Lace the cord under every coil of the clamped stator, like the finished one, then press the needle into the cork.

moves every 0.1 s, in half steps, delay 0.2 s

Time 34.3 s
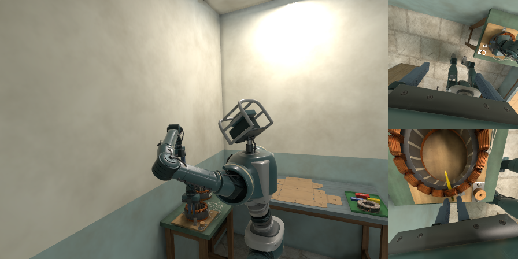C506 R488679580500600500595500467017e553631618 L474584513501600499550500586110e471554442

R500500500
R500500500500500500483
hold
hold
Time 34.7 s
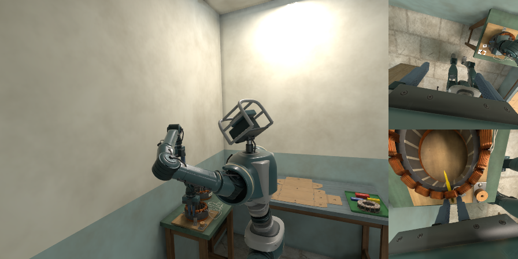C506 R488680580500600500594500466011e553631618 L474584513501600499550500586110e471554442

hold
hold
hold
R496498488
R490494465500496500500
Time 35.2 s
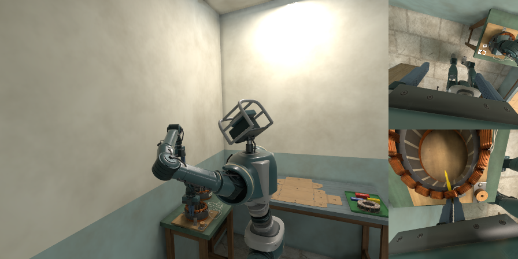C506 R488680580500600500594500466005e553631618 L474584513501600499550500586110e471554442

R484494447
R482496441500496500500
R474500450500504500500
R458500466500520500500
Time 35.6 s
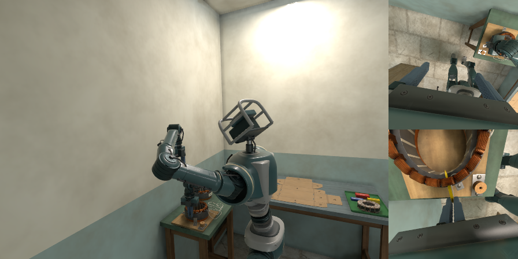C506 R485679570500600500595500469005e548631613 L474584513501600499550500586110e471554442

R449500487498532501500
R450498509501536502500
R457500526501536502500
R464498536500536500500
